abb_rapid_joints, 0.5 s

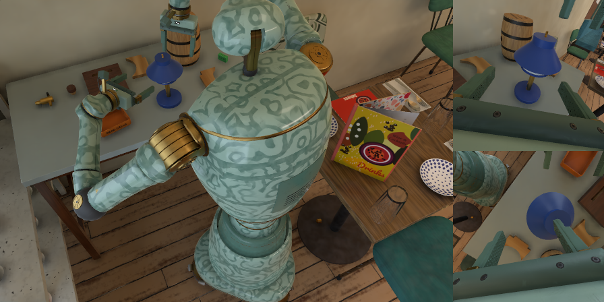R joints 120 21 -91 95 -99 103 -87, 462 -23 1080, -4 17 -98, 77 63 8, 83. L joints 33 48 -25 115 -91 54 -61, 501 130 989, 34 -91 -24, -94 -34 -1, 110. Torso joints 275. Base. Camera -393 487 1850, 45 -39 -81, -64 -77 2
T_ROB_R: MoveAbsJ [119.5,21.3,-90.7,95.4,-99.0,103.3,-87.3], vmax, fine, tool0;
T_ROB_R: g_MoveTo 82.6;
T_ROB_L: MoveAbsJ [33.4,48.2,-24.9,114.6,-90.8,53.9,-60.6], vmax, fine, tool0;
T_ROB_L: g_MoveTo 109.5;
Set_torso [274.8];
Set_base [0.0,0.0,0.0];

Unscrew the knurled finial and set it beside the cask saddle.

T_ROB_R: MoveAbsJ [114.1,24.8,-79.6,95.5,-93.6,95.0,-72.0], vmax, fine, tool0;
T_ROB_R: g_MoveTo 110.0;
T_ROB_L: MoveAbsJ [40.3,53.7,-27.4,96.8,-82.8,74.8,-87.0], vmax, fine, tool0;
Set_base [-0.1,-0.1,0.0];
